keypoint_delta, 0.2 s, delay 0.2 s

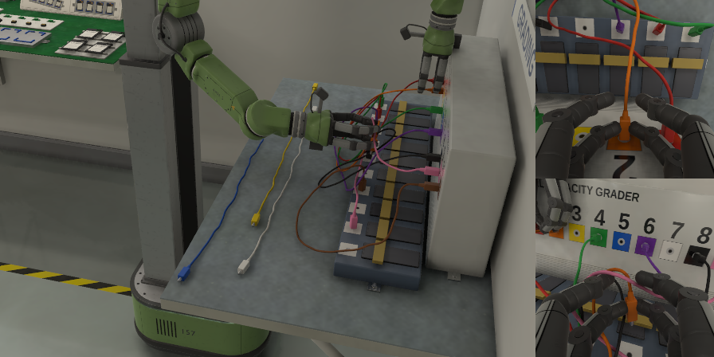R 246 688 1231, 99 7 -8, -6 -18 -98, 22, tips 19 -18 147, 18 20 146, -18 18 148, -18 -3 144. L 404 646 1399, -3 100 0, 23 0 97, 22, tips 18 19 147, 18 -19 147, -18 -11 145, -18 12 146. Base. Camera 816, 1 55 83, 100 -2 0

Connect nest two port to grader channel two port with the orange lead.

R500500500501501504500499495t500499500i500500500m500442453r500544454 L500501500502500508498500492t500505500i500496500m500496500r500504499 B500500500
